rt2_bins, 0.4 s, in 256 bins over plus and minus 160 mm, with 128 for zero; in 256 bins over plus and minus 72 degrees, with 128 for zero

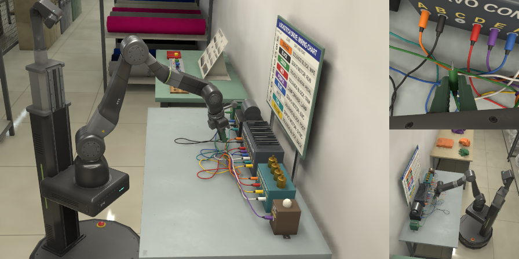R 509 362 86, 19 25 -95, 79 -61 0, 12. Base. Camera 1137 -1179 921, -40 81 -43, 88 47 5

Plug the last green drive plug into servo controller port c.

0 136 151 129 129 127 100 255 128 128 128
